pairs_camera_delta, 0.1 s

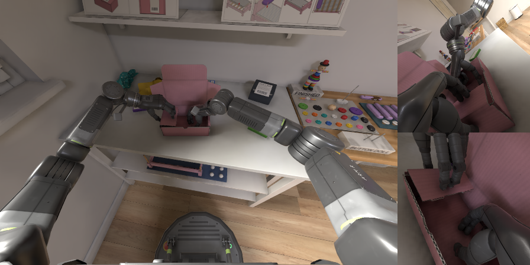R -25 -39 658, -19 69 70, -57 -66 49, 23, tips 17 30 123, 24 70 126, 7 67 123, -10 41 65, -21 39 58. L -141 -72 611, 39 46 79, -91 29 28, 50, tips 15 -5 125, 24 -70 126, 6 -70 126, -10 -40 66, -21 -39 60. Base. Head 0 46. Camera 515, 0 -61 -79

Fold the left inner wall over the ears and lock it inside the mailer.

R: position x=+3 y=+13 z=+11 rotation rx=-1.2 ry=+0.6 rz=-0.4 grip=+7 thumb thumb_x=-1 thumb_y=-5 thumb_z=+1 index index_x=+0 index_y=-1 index_z=+0 middle middle_x=+0 middle_y=+3 middle_z=+3 ring ring_x=+0 ring_y=+0 ring_z=+0 little little_x=+0 little_y=+0 little_z=-1 | L: position x=-2 y=+4 z=+6 rotation rx=-1.0 ry=-6.7 rz=+5.2 grip=-3 thumb thumb_x=+0 thumb_y=-1 thumb_z=+0 index index_x=+0 index_y=+2 index_z=+0 middle middle_x=+0 middle_y=+1 middle_z=+0 ring ring_x=+0 ring_y=+0 ring_z=+0 little little_x=+0 little_y=+0 little_z=+0 | base forward=+0 left=+0 turn_left=+0.0
